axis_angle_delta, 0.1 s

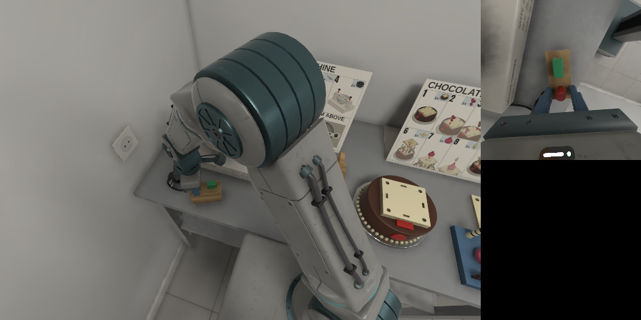R 261 414 84, 0 1 -100, -89 -46 -1, 36. Base. Camera -9 173 720, 53 18 -83, 33 -95 0

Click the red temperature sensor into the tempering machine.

position: 0.0 0.0 0.0; gripper: 0.0
base: 0.0 0.0 0.0
